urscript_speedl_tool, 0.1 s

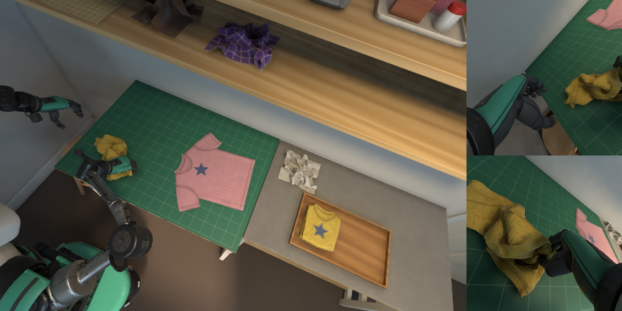R -375 993 440, -1 100 0, 66 0 75, 3, tips 17 48 118, 21 65 124, 4 65 124, -12 64 122, -27 66 109. L -567 821 574, 1 100 -1, -62 0 -79, 60, tips 15 -9 124, 21 -84 125, 4 -84 125, -13 -85 122, -28 -87 109. Base. Camera 1007, 10 87 48, 99 -12 0

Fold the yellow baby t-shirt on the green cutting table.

speedl(in_tool([0.001, -0.014, -0.002, 0.00, 0.00, 0.00]), a=5) # right
rq_move(255) # right
set_thumb([0.000, 0.017, -0.009]) # right
set_index([0.000, 0.000, 0.000]) # right
set_middle([0.000, 0.000, 0.000]) # right
set_ring([0.000, 0.000, 0.000]) # right
set_little([0.000, 0.000, 0.000]) # right
speedl(in_tool([0.000, 0.000, 0.000, 0.00, 0.00, 0.00]), a=5) # left
rq_move(95) # left
set_thumb([0.000, 0.000, 0.000]) # left
set_index([0.000, 0.000, 0.000]) # left
set_middle([0.000, 0.000, 0.000]) # left
set_ring([0.000, 0.000, 0.000]) # left
set_little([0.000, 0.000, 0.000]) # left
set_base([0.000, 0.000, 0.00])
